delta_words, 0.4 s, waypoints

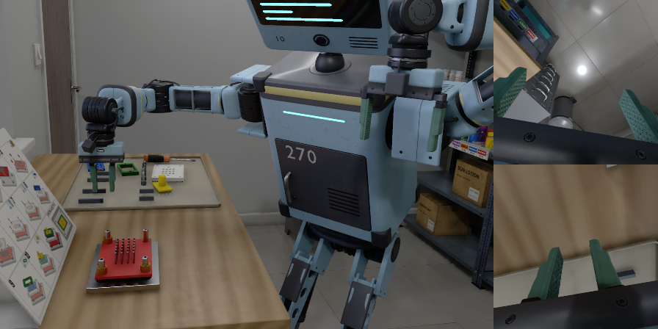R -367 401 1176, 1 100 1, -99 1 -16, 33. L 270 154 784, 0 100 0, 78 0 -63, 110. Base. Camera 491, 1 26 96, 100 -5 0

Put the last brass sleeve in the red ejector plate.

R left 49 down 4 away 141 ccw 1 L right 0 B500500500
